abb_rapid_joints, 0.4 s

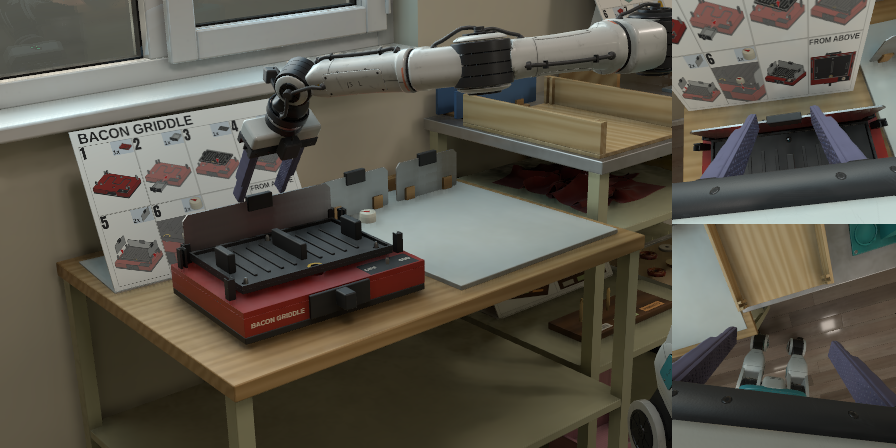R joints 139 0 -111 59 141 -100 55, 440 9 457, 0 0 -100, 0 -100 0, 128. L joints 88 105 -98 54 118 -53 -38, 297 845 167, 53 21 -82, 37 -93 0, 72. Torso joints 335. Base. Camera -1424 1049 698, 93 -18 -33, -21 -98 -4
T_ROB_R: MoveAbsJ [138.6,-0.1,-111.3,59.2,141.3,-100.2,54.5], vmax, fine, tool0;
T_ROB_R: g_MoveTo 128.0;
T_ROB_L: MoveAbsJ [87.6,105.1,-98.0,54.3,117.6,-52.6,-37.9], vmax, fine, tool0;
T_ROB_L: g_MoveTo 72.3;
Set_torso [334.8];
Set_base [0.0,0.0,0.0];

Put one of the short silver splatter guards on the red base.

T_ROB_R: MoveAbsJ [138.6,-0.1,-111.3,59.1,141.3,-100.2,54.5], vmax, fine, tool0;
T_ROB_L: MoveAbsJ [82.9,106.4,-88.1,64.1,107.9,-55.5,-25.2], vmax, fine, tool0;
Set_base [-0.1,0.0,0.0];
